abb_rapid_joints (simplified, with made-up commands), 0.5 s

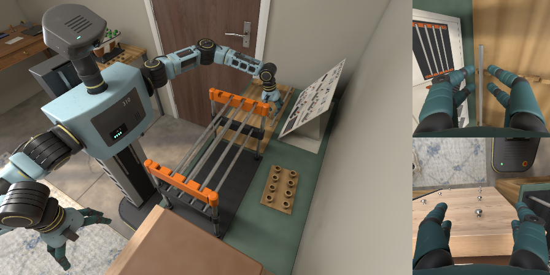R joints 139 96 -113 135 -74 112 133, 302 -340 255, 0 0 -100, 0 100 0, 112, tips 19 -66 131, 19 66 131, -19 66 131, -19 -66 131. L joints 87 79 -100 72 95 -62 -5, 499 570 80, 26 1 -97, -96 -5 -26, 20, tips 18 18 131, 19 -18 131, -19 -18 131, -19 18 131. Torso joints 619. Base. Camera 707 -274 835, -41 52 -75, 83 55 -7
T_ROB_R: MoveAbsJ [139.5,96.1,-113.3,135.0,-74.3,111.5,133.0], v10, fine, tool0;
T_ROB_R: g_MoveTo 111.7;
T_ROB_R: Set_thumb [18.6,-65.9,131.1];
T_ROB_R: Set_index [18.6,65.8,131.2];
T_ROB_R: Set_middle [-18.6,65.8,131.2];
T_ROB_R: Set_ring [-18.6,-65.7,131.2];
T_ROB_L: MoveAbsJ [87.4,79.0,-100.4,71.8,95.0,-62.4,-5.0], v10, fine, tool0;
T_ROB_L: g_MoveTo 20.0;
T_ROB_L: Set_thumb [18.4,18.1,131.2];
T_ROB_L: Set_index [18.6,-18.1,131.1];
T_ROB_L: Set_middle [-18.6,-18.1,131.5];
T_ROB_L: Set_ring [-18.6,18.4,130.8];
Set_torso [618.6];
Set_base [0.0,0.0,0.0];

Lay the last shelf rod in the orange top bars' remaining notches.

T_ROB_R: MoveAbsJ [139.3,96.3,-113.4,135.2,-74.5,111.4,132.9], v10, fine, tool0;
T_ROB_R: Set_thumb [18.6,-65.8,131.2];
T_ROB_R: Set_index [18.6,65.7,131.2];
T_ROB_R: Set_middle [-18.6,65.7,131.2];
T_ROB_L: MoveAbsJ [85.4,74.9,-103.9,63.9,99.9,-58.1,-10.1], v80, fine, tool0;
T_ROB_L: g_MoveTo 20.1;
T_ROB_L: Set_thumb [18.4,18.5,131.1];
T_ROB_L: Set_index [18.6,-18.3,131.1];
T_ROB_L: Set_middle [-18.6,-17.9,131.4];
Set_torso [620.1];
Set_base [0.1,-0.1,0.0];
